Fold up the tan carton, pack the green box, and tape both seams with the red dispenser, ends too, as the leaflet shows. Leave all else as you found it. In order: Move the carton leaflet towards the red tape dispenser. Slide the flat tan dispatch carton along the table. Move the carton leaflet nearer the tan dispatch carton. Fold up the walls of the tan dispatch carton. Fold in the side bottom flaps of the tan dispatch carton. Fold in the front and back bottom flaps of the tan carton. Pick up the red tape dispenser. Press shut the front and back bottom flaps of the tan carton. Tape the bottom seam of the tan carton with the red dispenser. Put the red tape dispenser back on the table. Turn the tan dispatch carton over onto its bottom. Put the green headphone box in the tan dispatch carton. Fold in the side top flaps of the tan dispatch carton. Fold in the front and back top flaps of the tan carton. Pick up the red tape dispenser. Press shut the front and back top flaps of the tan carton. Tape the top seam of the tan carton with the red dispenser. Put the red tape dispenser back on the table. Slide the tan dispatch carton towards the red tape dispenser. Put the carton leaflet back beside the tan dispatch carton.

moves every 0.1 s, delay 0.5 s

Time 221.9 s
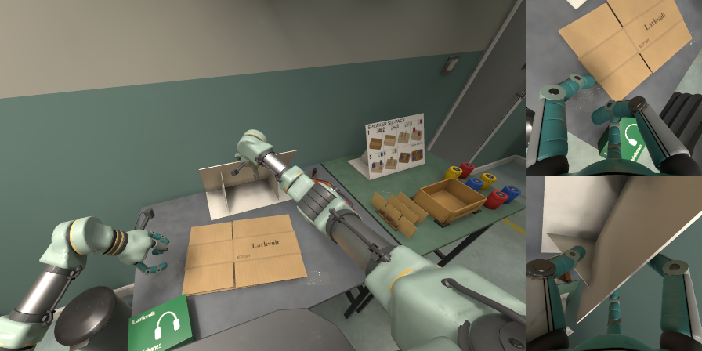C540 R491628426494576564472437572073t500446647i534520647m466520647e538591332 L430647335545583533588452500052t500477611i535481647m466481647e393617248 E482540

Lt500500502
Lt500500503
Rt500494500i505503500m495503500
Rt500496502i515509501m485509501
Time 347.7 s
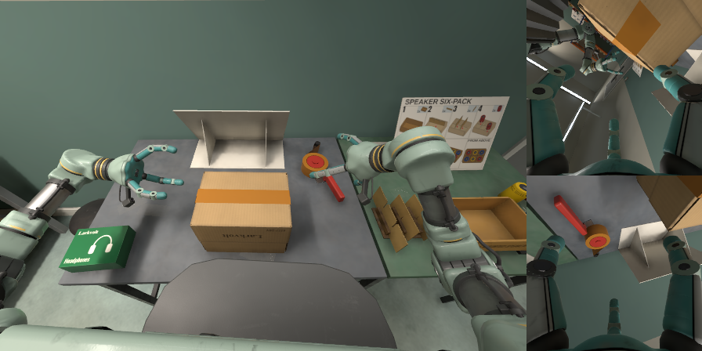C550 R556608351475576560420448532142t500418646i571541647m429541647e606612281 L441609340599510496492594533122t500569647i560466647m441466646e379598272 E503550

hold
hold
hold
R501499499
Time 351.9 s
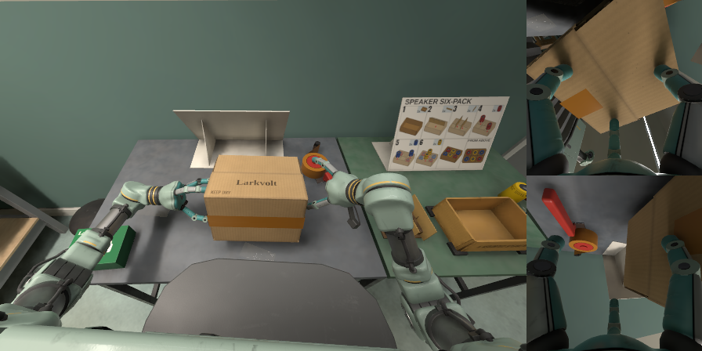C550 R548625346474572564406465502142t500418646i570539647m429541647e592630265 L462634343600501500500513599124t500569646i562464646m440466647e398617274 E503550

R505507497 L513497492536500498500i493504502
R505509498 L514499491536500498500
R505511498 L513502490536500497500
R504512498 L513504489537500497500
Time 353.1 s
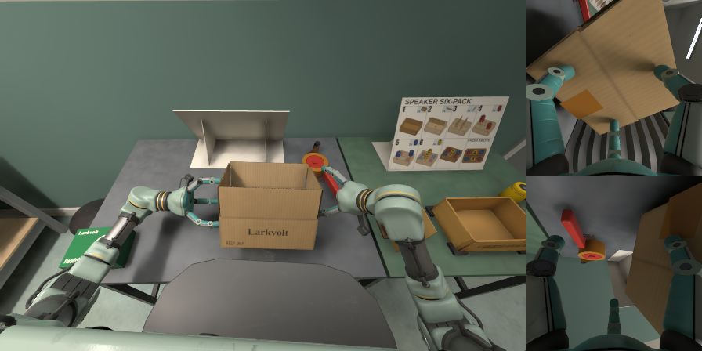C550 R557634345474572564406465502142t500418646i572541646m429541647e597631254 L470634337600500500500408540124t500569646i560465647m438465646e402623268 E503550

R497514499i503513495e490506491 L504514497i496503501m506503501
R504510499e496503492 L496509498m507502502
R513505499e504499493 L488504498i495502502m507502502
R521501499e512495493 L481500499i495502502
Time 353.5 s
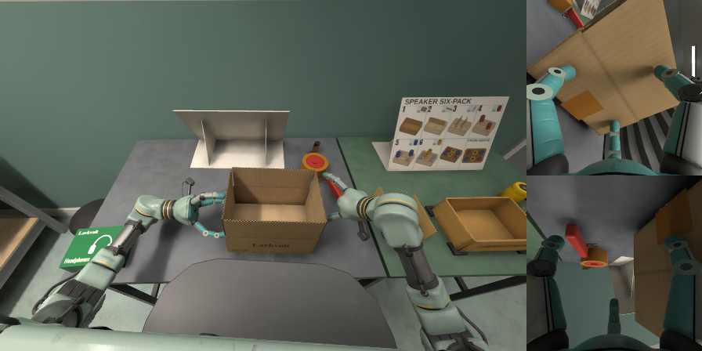C550 R560642345474572564406465502142t500418646i572542646m429541647e597632249 L473641334600500499500400503123t500569646i559466646m437465646e405626266 E503550

R524496499i502502499e516493495 L477495500500500500500i501499500m502501501
R520479498i498491504e520489504 L481478499501500506500i504498499m498499500
R513459499i496488505e524485516 L487458499501500512500i504497499m496498499
R508443499i497489504e527479526 L492443499501500516500i503498499e469481492
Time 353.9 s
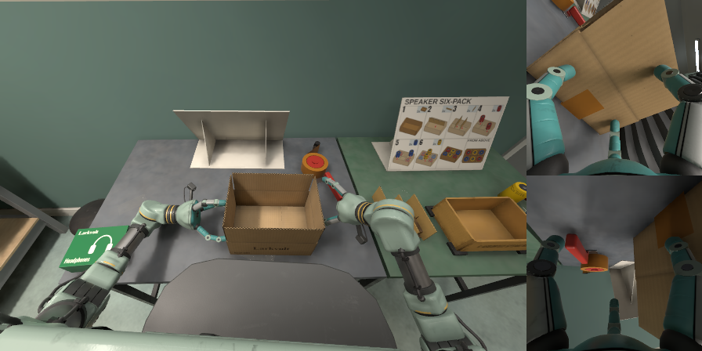C550 R560647345474572564407464502142t500418646i570545646m429541647e596633246 L473647333600500499500400500122t500569646i560466646m439466646e406626267 E503550

R506439499i498494502e529475531 L494438499500500517500e470477499
R506439499e531470533 L495438499500500517500e472474506
R506439499e532466534 L495438499500500518500
R506439499e533461534 L495438499500500518500
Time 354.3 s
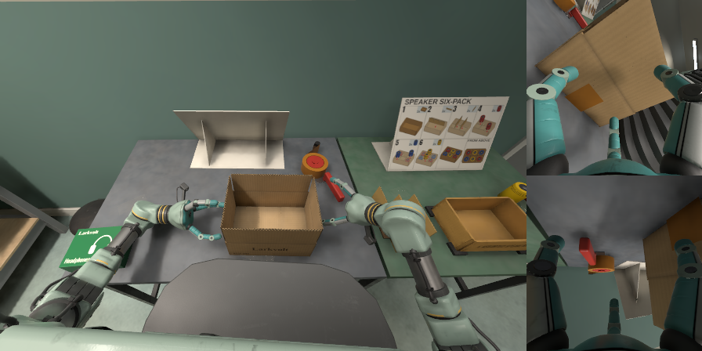C550 R567647345473572564407463503142t500418646i575552643m429541647e601631244 L466645333600500499500400500117t500569646i557467648m443467648e402624267 E503550

R506439499500499500500e532456533 L495438499500500517500
R506439499e531452532 L495438498500500517500
R506442499e527452529 L495442498500500516500
R504459498 L496459498501500512500
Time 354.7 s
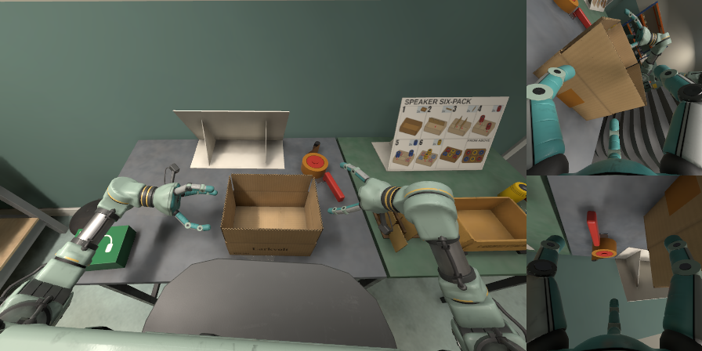C550 R570627345474572565407463503142t500418646i572541646m429541647e611623253 L464626333598520499520402500122t500569647i559466647m440465647e391616265 E503550

L498479499
hold
R500498499 L500498499
hold
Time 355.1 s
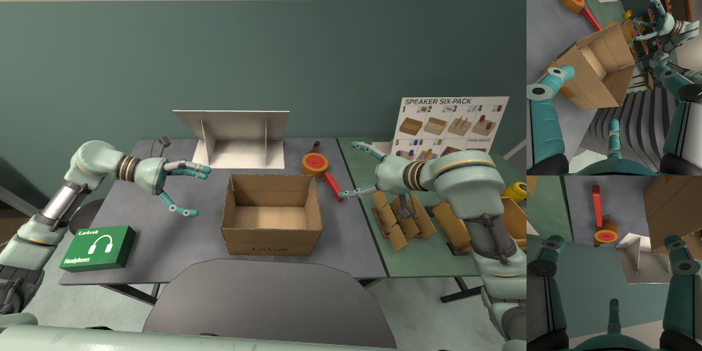C550 R572606345474572565407463503142t500418646i572541647m429541647e622608265 L462606333591541499541409500122t500569647i560465647m440465647e383603272 E503550

hold
hold
R500499499
R499499500 L500499500
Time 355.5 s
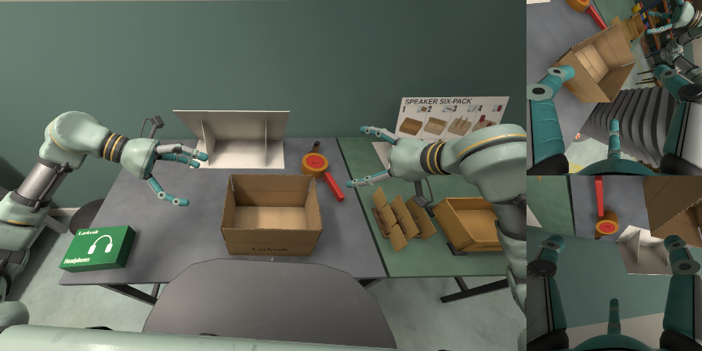C550 R573596344473572564407463503142t500418646i572541647m429541647e627599269 L460596333586551499550414499122t500569647i560465647m440465647e380596277 E503550

hold
hold
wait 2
B500502501
B499509506
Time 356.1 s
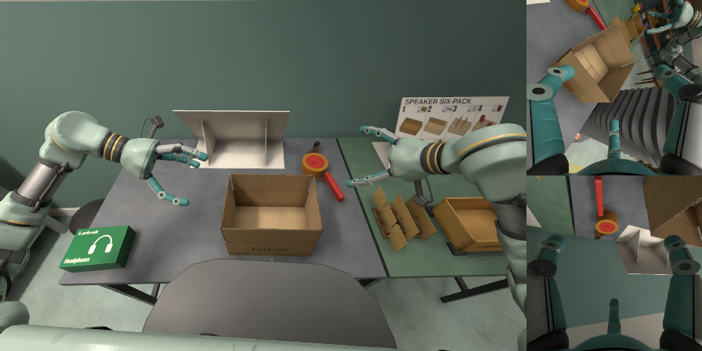C550 R573596345473572564407463502142t500418646i572541647m429541647e627599269 L460596333587550499550413499122t500569647i560465647m440465647e380596277 E503550

B497520512
B495531518
B493540524
B492549530
L497499498 B491556534
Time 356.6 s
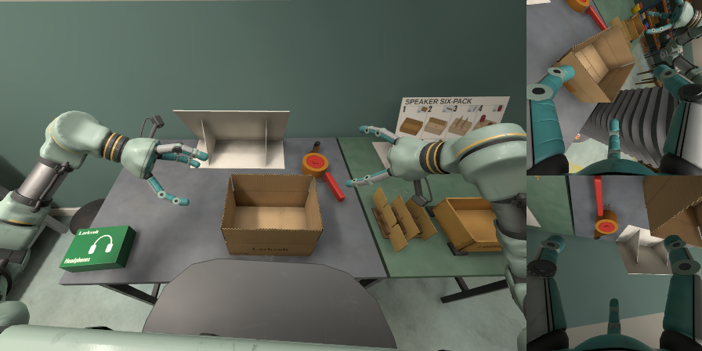C550 R572596345473572564407463502142t500418646i572541647m429541647e627599270 L460596333586550499550414499122t500569647i560465647m440465647e380596277 E503550

B490562537
B488565539
B488567541
B488567541
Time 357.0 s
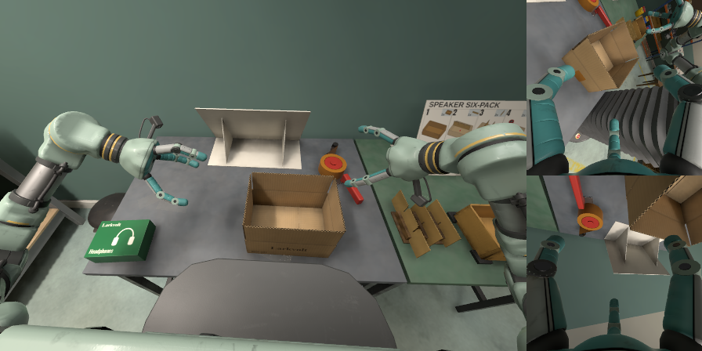C550 R571596344473572564407463502142t500418646i572541647m429541647e628599269 L459596333586550499550414499122t500569647i560465647m440465647e381596278 E503550

B488566540
B489563538
B490558535
B492551531
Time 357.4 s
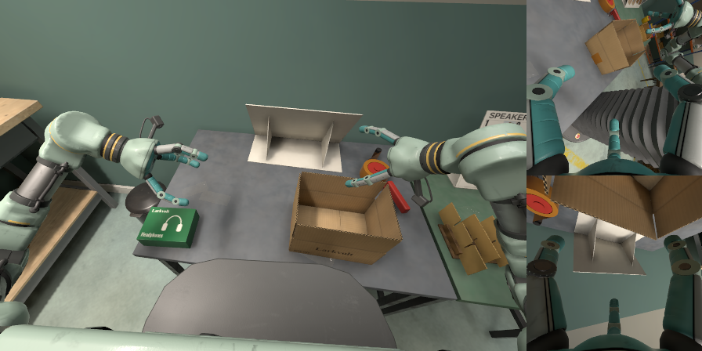C550 R572596344473572564407463502142t500418646i572541647m429541647e631599268 L460596333586550499550414499122t500569647i560465647m440465647e384596279 E503550

B493542525
B495533520
B496523514
B498512508
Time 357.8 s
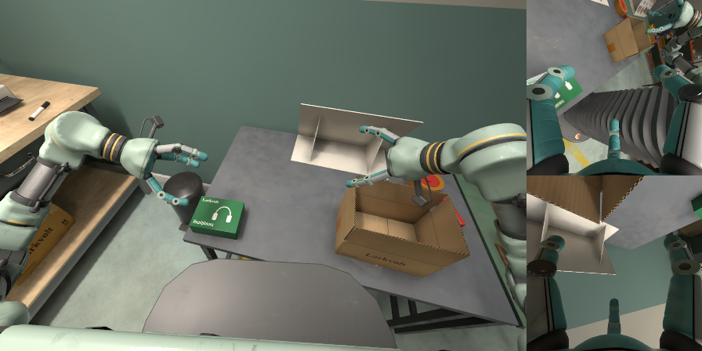C550 R573596345473572564407463502142t500418646i572541647m429541647e631599268 L461596333587550499550413499122t500569647i560465647m440465647e384596279 E503550

hold
hold
hold
hold
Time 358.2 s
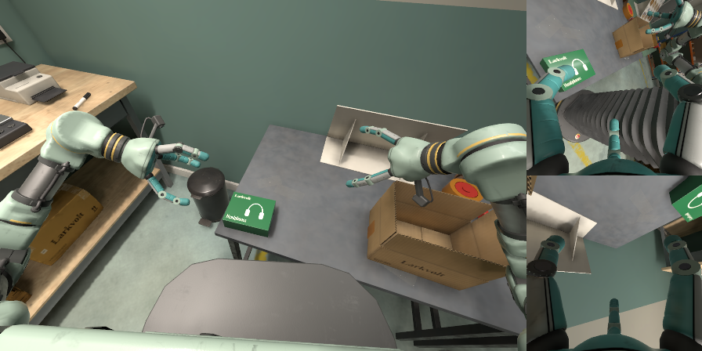C550 R573596345473572564407463502142t500418646i572541647m429541647e630599269 L461596333587550499550413499122t500569647i560465647m440465647e383596278 E503550

hold
hold
hold
hold
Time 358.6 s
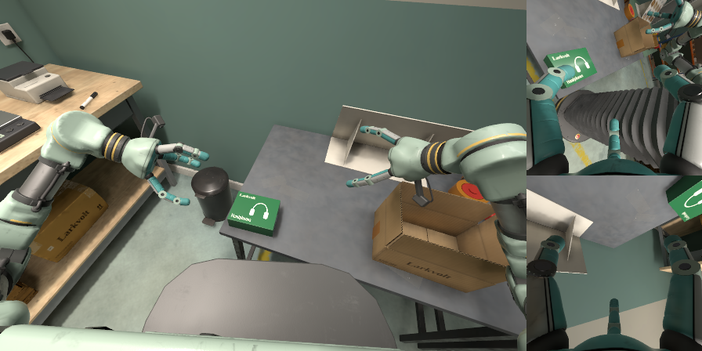C550 R573596345473572564407463503142t500418646i572541647m429541647e627599269 L461596333586550499550414499122t500569647i560465647m440465647e380596278 E503550

Rt500497499m502499500
Rt500483491i499500499m501499499
Rt500479487m501499499
Rt500480486i499499499m503498500
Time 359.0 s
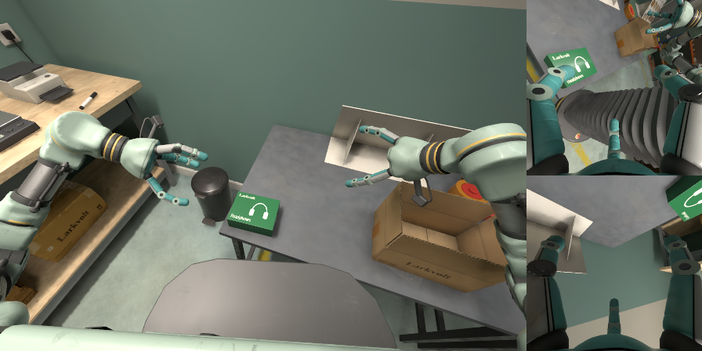C550 R573596345473572564407463502142t500418646i572541647m429541647e627599270 L460596333587550499550413499122t500569647i560465647m440465647e380596277 E503550

Rt500484486i497498500m505498500
Rt500491492i495497501m504498501
Rt500495495i495497501
hold
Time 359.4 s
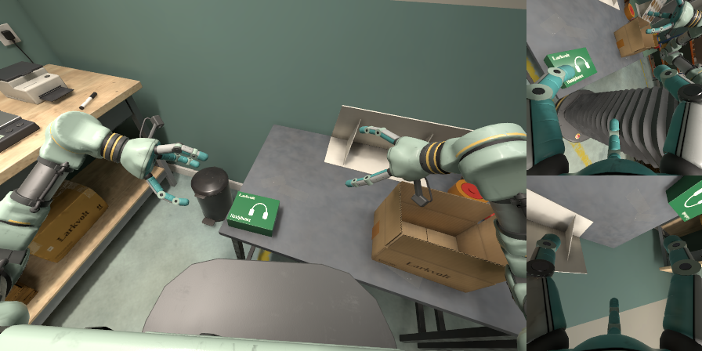C550 R572596345473572564407463502142t500409642i571541646m431540646e627599270 L460596333586550499550414499122t500569647i560465647m440465647e380596277 E503550

Rt500499499
hold
hold
R481509501494511503500
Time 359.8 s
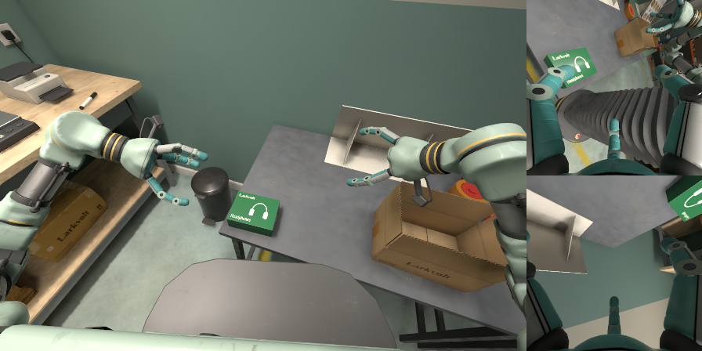C550 R572596345473572564407463502142t500390627i567539646m435538647e627599270 L460596333587550499550413499122t500569647i560465647m440465647e380596277 E503550

R463519504489522505500e477496541
R448525506485530507500e466494557
R445526507485532507500e459491560
R445526507484533508500e456486559
R446527506484533508500e454483555
R447527506484533508500e451481551
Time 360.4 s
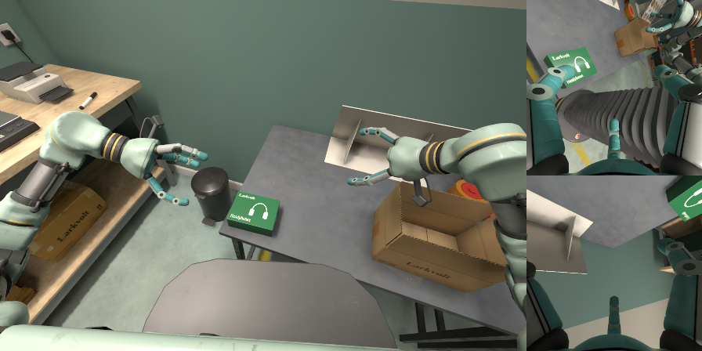C550 R572597345474572564407463505142t500389626i565537647m435538647e626599271 L460596333587550499550413499122t500569647i560465647m440465647e380596277 E503550

R447527505484533508500e449482545
R447527506484533508500e446485539
R447528506484533508500e444490532
R448528507484533508500e443495526
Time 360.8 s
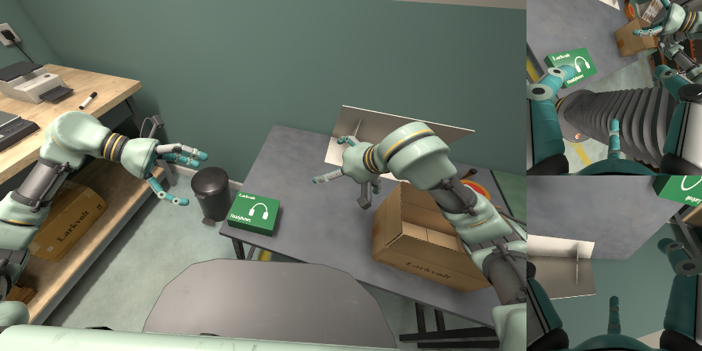C550 R554607347490582556420460545142t500389626i565537647m435538647e614596290 L460596333587550499550413499122t500569647i560465647m440465647e380596277 E503550

R448528506484533508500e443500520
R448527506484533508500e442504514
R448527506484532509500e442507509
R449527507485532509500e442509504
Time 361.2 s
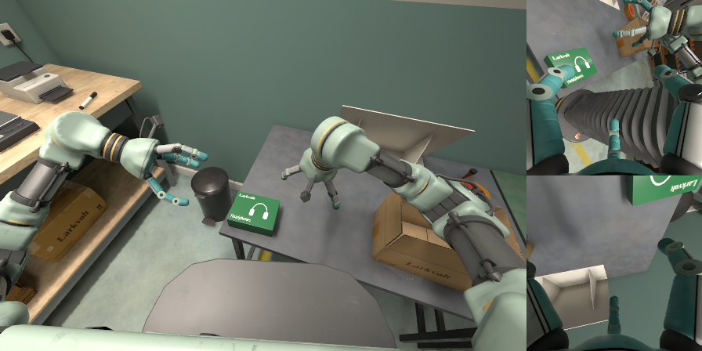C550 R535617349502591541448466579142t500389626i565537647m435538647e597589307 L460596333587550499550413499122t500569647i560465647m440465647e380596277 E503550

R452527506486530508500e445509500
R467518503490521506500e460507499
R484509501495511503500
hold
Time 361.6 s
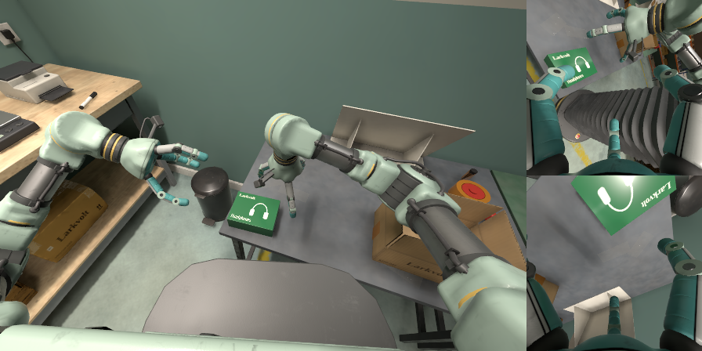C550 R517627351506598520487481597142t500389626i565537647m435538647e577587315 L461596333587550499550413499122t500569647i560465647m440465647e380596277 E503550

hold
hold
hold
hold
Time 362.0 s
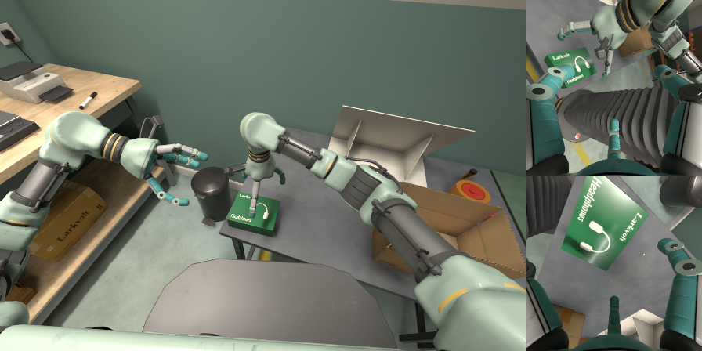C550 R500637353501600501523499597142t500389626i565537647m435538647e559590316 L461596333587550499550413499122t500569647i560465647m440465647e380596277 E503550

R499518500
R498537501
R499550500
R500547499
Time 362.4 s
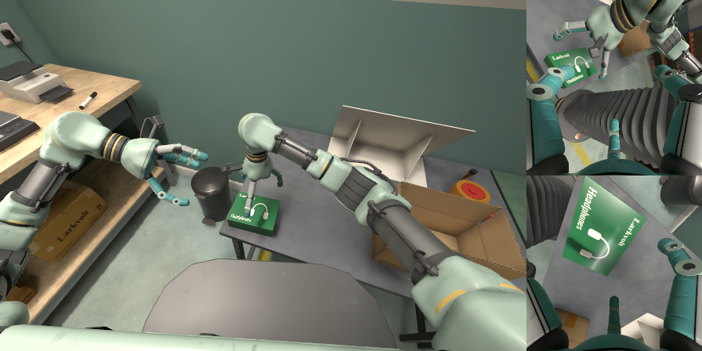C550 R499638353500600500526500597142t500389626i565537647m435538647e558590316 L461596333587550499550413499122t500569647i560465647m440465647e380596277 E503550

R501538499
R501530498
R500520495
R498513490
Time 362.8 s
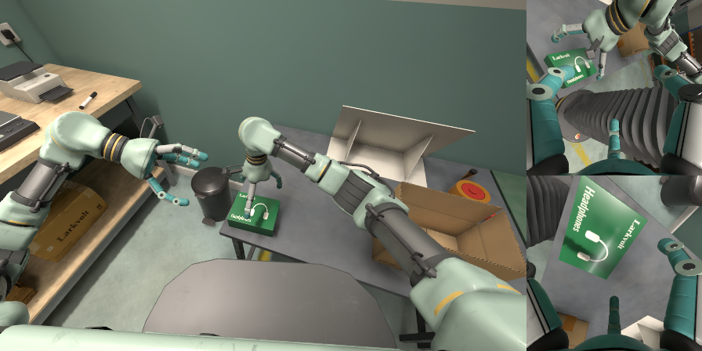C550 R499643354500600500526500597142t500389626i565537647m435538647e556593314 L461596333587550499550413499122t500569647i560465647m440465647e380596277 E503550

R497508487
R498506488
R499504491
Rm501499499
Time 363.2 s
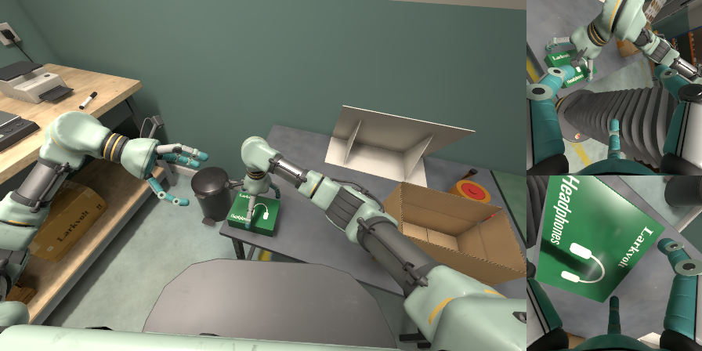C550 R499658354500600499526500597142t500389626i565537647m435538647e553601309 L461596333587550499550413499122t500569647i560465647m440465647e380596277 E503550

Rm501498499
hold
Ri500499500
Rt500503503i500498499m499499500
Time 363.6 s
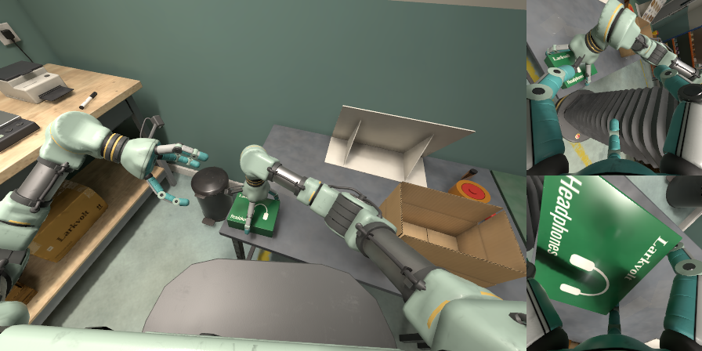C550 R498662351500600500526500597142t500389626i565538647m435538647e553604307 L461596333587550499550413499122t500569647i560465647m440465647e380596277 E503550

Rt500516513m498499501
Rt500519515m499499502
Rt500520514m500499502
Rt500521512i502500501m501499502
Rt500521512i500498502m503497502
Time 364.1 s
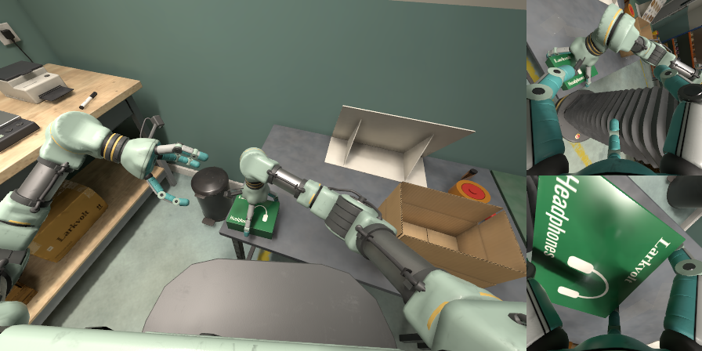C550 R497663350500600500526500597142t500389626i565538647m436537646e554605307 L461596333587550499550413499122t500569647i560465647m440465647e380596277 E503550

Rt500521512i499495503m504494501
Rt500521511i498492503m502491500
Ri496489503m499489500
Rt500521511i494486503m498487500
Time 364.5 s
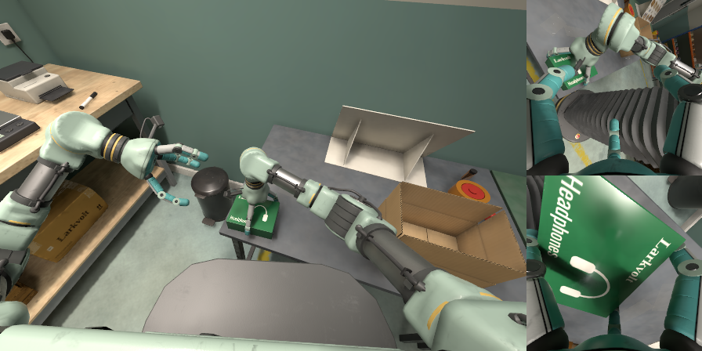C550 R497663350500600499526501597142t500399636i564538646m434539647e553604307 L461596333587550499550413499122t500569647i560465647m440465647e380596277 E503550

hold
hold
R503494500
R503487500
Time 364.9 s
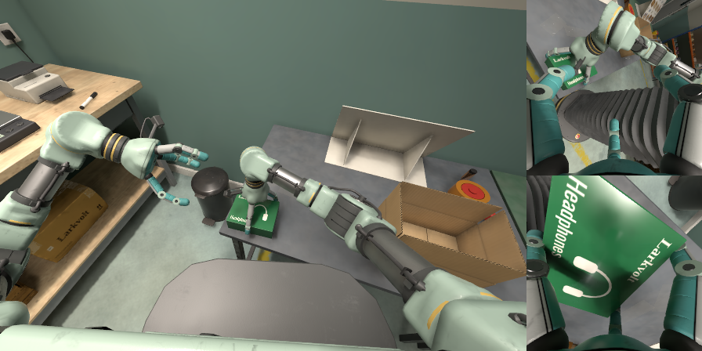C550 R497663350499600498526502597142t500402638i567541647m436541646e553604308 L461596333587550499550413499122t500569647i560465647m440465647e381596277 E503550

R503478500
R501470500
R500459500i501495499m503498502
R500449500i503494499m505496503
R501443500i505491498m506494504e504470518
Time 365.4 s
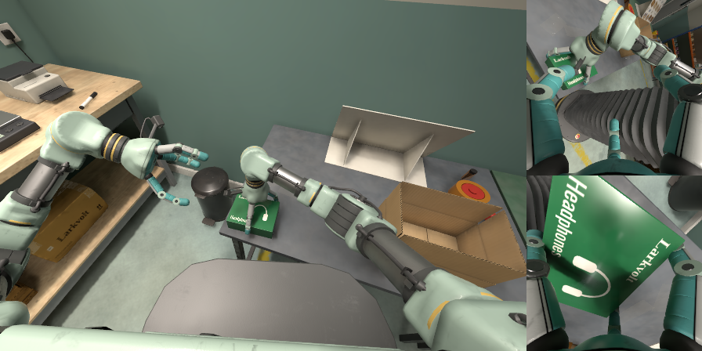C550 R497662350499600498525502597142t500402638i565539647m434538646e554604307 L461596333587550499550413499122t500569647i560465647m440465647e381596277 E503550

R502440501t500518509i502487500m506486505e504466518
R502440501t500519509i498485502m506482504
R502440502i494482503m506482503
R501441501
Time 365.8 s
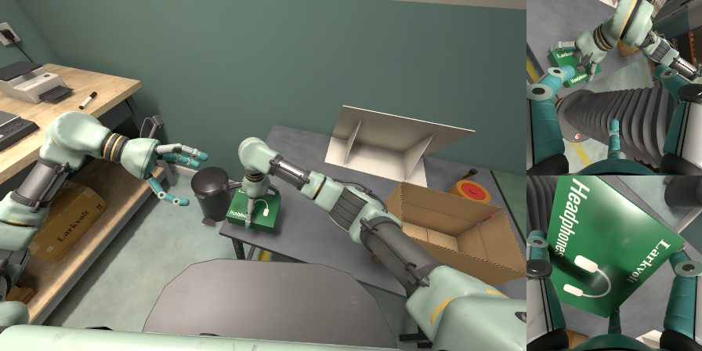C550 R497652350500600500526500597142t500404640i565542646m434542646e556601310 L461596333587550499550413499122t500569647i560465647m440465647e380596277 E503550

R501443501i497506501m495506497
R502442501i500511500e501453513
R502445501e499456510
R502461500e498471506
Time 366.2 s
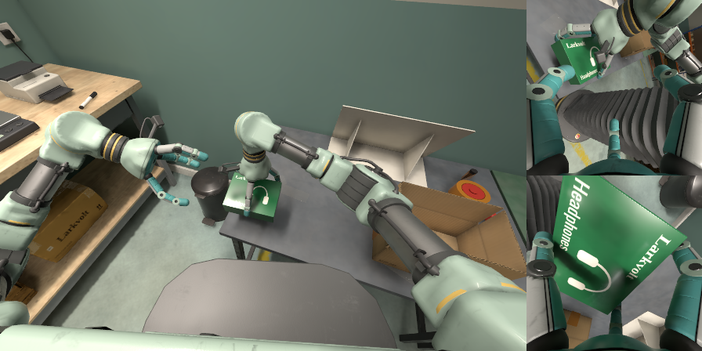C550 R498632351500600501526499597141t500413645i568536645m439536649e558589316 L461596333587550499550413499122t500569647i560465647m440465647e380596277 E503550

R501480499
Ri501501500
R501498499
hold
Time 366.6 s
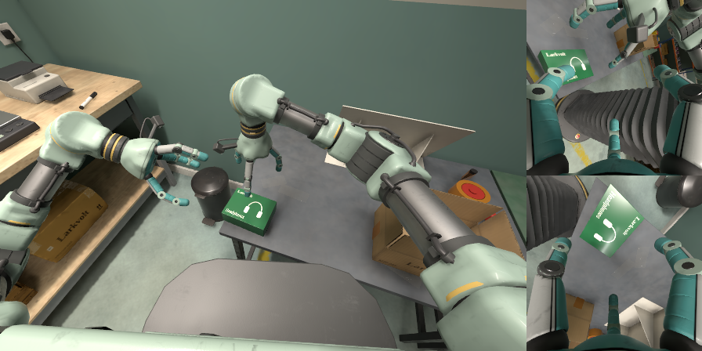C550 R498612351500600500526500597130t500425650i563535647m437535647e560572322 L461596333587550499550413499122t500569647i560465647m440465647e380596277 E503550

hold
hold
hold
R502499498
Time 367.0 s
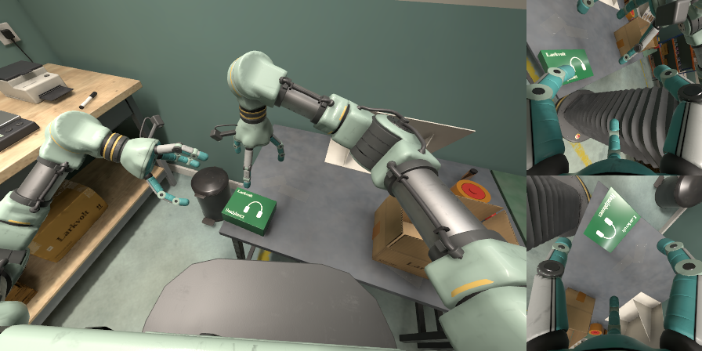C550 R498605352500600500526500597133t500425650i564537647m436537647e560564324 L461596333587550499550413499122t500569647i560465647m440465647e380596277 E503550

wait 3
Rt500485492
Rt500479489
Rt500479489
Rt500480487
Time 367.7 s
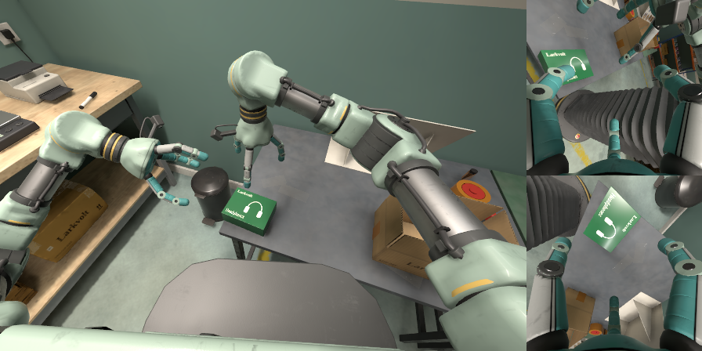C550 R498605352500600500526500597134t500425650i565537647m436537647e560564324 L461596333587550499550413499122t500569647i560465647m440465647e380596277 E503550

Rt500482486
Rt500485487
Rt500492492
Rt500498498
Rt500501500
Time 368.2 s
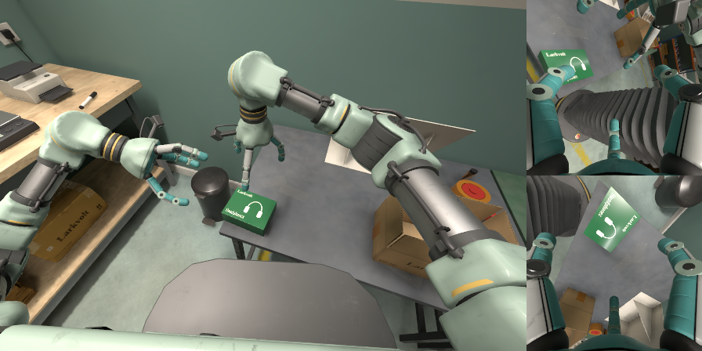C550 R498605352500600500526500597142t500406641i565537647m436537647e560564324 L461596333587550499550413499122t500569647i560465647m440465647e380596277 E503550

hold
hold
R499519501500503500500
R497540504500505500500
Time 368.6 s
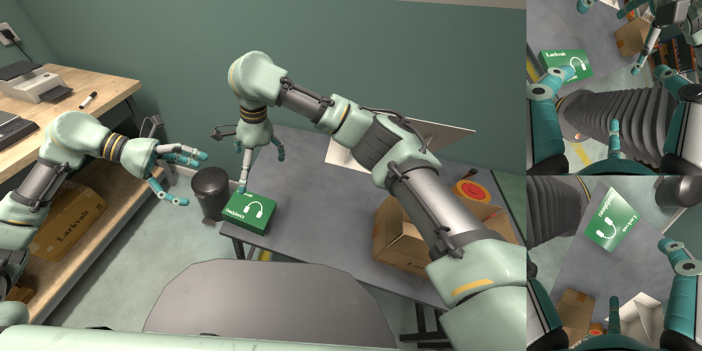C550 R498605352500600500526500597142t500387626i565537647m436537647e560564324 L461596333587550499550413499122t500569647i560465647m440465647e380596277 E503550

R496558506500508500500e487550488
R496561507501508501500e485553485
R496561506501508501500e483551483
R497558505501507500500e484543483
R498540503501505500500e487528488
Re492514494
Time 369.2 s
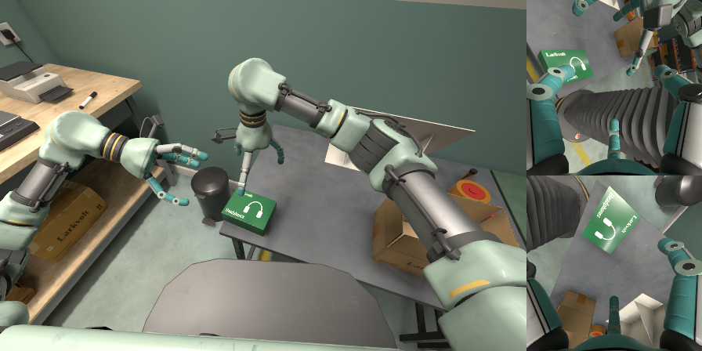C550 R498611352500600500529500596142t500389626i565537647m435537647e559568323 L461596333587550499550413499122t500569647i560465647m440465647e380596277 E503550

hold
hold
hold
R501518499
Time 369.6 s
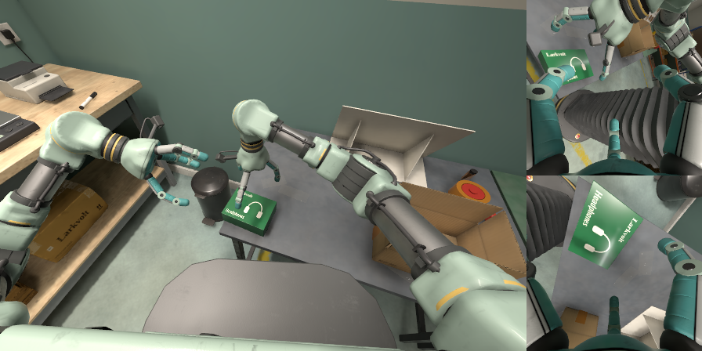C550 R496632355500600499538501593142t500389626i565537647m435537647e554586317 L461596333587550499550413499122t500569647i560465647m440465647e380596277 E503550

R500537499
R500550498
R501547499500500500500
R502539499
